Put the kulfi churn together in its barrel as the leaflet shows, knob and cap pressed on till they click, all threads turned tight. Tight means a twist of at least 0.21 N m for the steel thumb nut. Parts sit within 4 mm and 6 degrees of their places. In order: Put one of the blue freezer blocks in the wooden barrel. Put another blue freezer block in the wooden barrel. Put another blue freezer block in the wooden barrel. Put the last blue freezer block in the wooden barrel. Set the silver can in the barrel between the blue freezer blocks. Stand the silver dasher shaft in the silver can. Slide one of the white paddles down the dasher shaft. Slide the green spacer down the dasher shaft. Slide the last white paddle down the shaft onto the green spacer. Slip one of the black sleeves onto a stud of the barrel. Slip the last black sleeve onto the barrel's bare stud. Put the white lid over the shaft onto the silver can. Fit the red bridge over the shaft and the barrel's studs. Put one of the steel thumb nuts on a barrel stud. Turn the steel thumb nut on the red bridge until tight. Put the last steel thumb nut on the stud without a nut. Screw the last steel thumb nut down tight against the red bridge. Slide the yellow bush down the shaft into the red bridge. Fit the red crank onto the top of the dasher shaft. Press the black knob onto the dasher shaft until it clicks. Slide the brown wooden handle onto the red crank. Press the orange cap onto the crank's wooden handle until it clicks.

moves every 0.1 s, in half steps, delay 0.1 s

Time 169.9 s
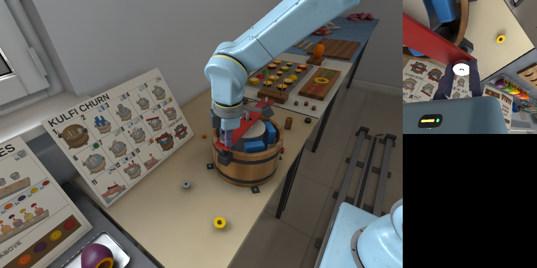C538 R508591363500600500511500401028e569494336

R487502506500604500500
R486502508500606500500
R488502512500608500500
R491502515500610500500e486504499
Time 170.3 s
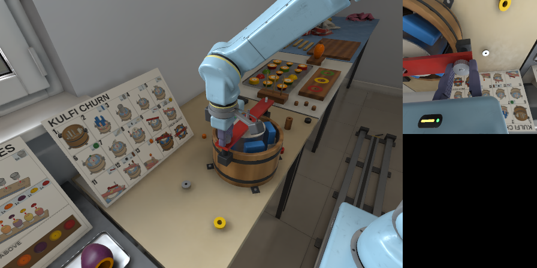C538 R505592363500600500437500422028e565494333

R493502515500608500500
R497502516500606500500
R499502516500608498500
R503502517500608498500
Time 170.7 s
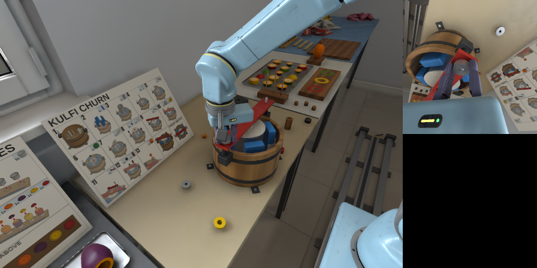C538 R503592366500600500400500493028e562495332

R505502515500608500500
R510502514500608498500
R512502512500610498500
R514502511500608498500
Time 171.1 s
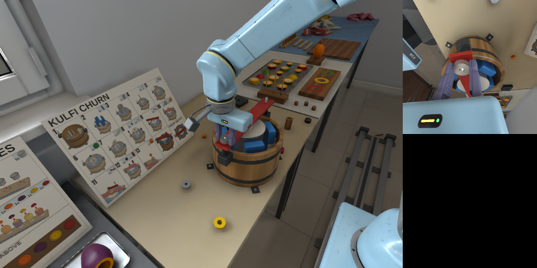C538 R504592368500600500426500568028e559495329

R515502507500608500500
R515502505498608500500
R516502501498608498500
R516502499500608498500
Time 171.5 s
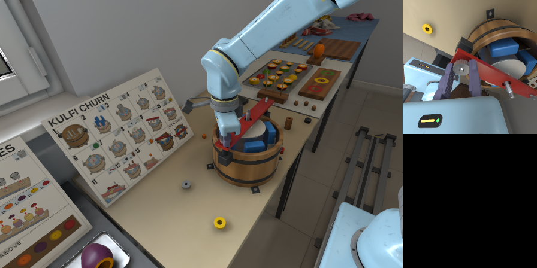C538 R507592370499600500499500600028e558494326

R515502497500594498500
R511502496500572500510e501498492
R509502498500544500508e502498498
R508502501500518498500
